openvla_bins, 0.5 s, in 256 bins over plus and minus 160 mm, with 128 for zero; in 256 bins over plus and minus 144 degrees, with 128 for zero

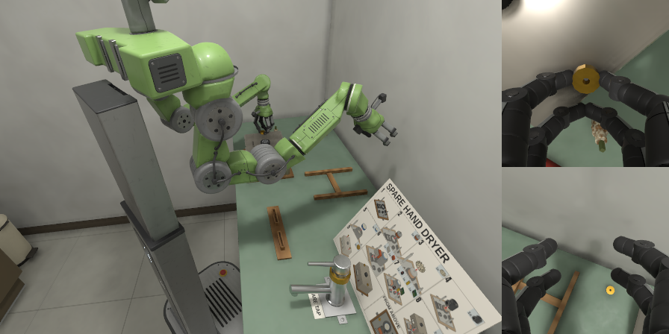R 454 -115 945, 67 35 65, 47 48 -74, 54, tips 18 -35 147, 18 35 146, -18 35 146, -18 -35 147. L 74 -198 1445, 8 82 57, -75 -33 57, 19, tips 19 18 146, 18 -17 146, -18 -5 143, -18 5 144. Base. Camera 807, -8 -81 -58

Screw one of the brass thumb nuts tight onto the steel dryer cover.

128 128 128 128 128 128 109 128 128 128 128 128 128 128 128 128 128 128 128 131 136 116 132 174 161 8 128 128 128 128 128 128 128 128 128 128 128 128 128 128 128
